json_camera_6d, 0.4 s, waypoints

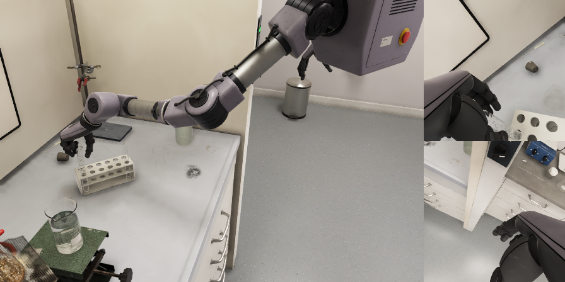R 443 -289 1527, 35 89 28, -84 17 51, 96, tips 15 -12 123, 26 105 124, 5 106 125, -16 106 122, -40 102 103. L -426 38 1161, -7 86 51, 97 18 -17, 32, tips 15 -23 124, 23 -70 125, 5 -70 125, -11 -40 65, -27 -38 58. Base. Camera 822, 3 -85 -53
{"right": {"position": [0.443, -0.289, 1.527], "rotation": [-0.405, 0.414, -0.815, -0.844, 0.175, 0.508], "gripper": 0.096, "thumb": [0.015, -0.012, 0.123], "index": [0.026, 0.105, 0.124], "middle": [0.005, 0.106, 0.125], "ring": [-0.016, 0.106, 0.122], "little": [-0.040, 0.102, 0.103]}, "left": {"position": [-0.426, 0.038, 1.161], "rotation": [0.233, -0.484, 0.843, 0.970, 0.176, -0.167], "gripper": 0.032, "thumb": [0.015, -0.023, 0.124], "index": [0.023, -0.070, 0.125], "middle": [0.005, -0.070, 0.125], "ring": [-0.011, -0.040, 0.065], "little": [-0.027, -0.038, 0.058]}, "base": [0.000, 0.000, 0.000]}

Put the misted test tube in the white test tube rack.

{"right": {"position": [0.443, -0.289, 1.527], "rotation": [-0.406, 0.415, -0.814, -0.844, 0.173, 0.508], "gripper": 0.096, "thumb": [0.015, -0.012, 0.123], "index": [0.026, 0.105, 0.124], "middle": [0.005, 0.106, 0.125], "ring": [-0.016, 0.106, 0.122], "little": [-0.040, 0.102, 0.103]}, "left": {"position": [-0.423, -0.008, 1.135], "rotation": [0.233, -0.484, 0.843, 0.970, 0.176, -0.167], "gripper": 0.032, "thumb": [0.015, -0.024, 0.124], "index": [0.022, -0.070, 0.125], "middle": [0.005, -0.071, 0.124], "ring": [-0.011, -0.040, 0.066], "little": [-0.027, -0.038, 0.059]}, "base": [0.000, 0.000, 0.000]}
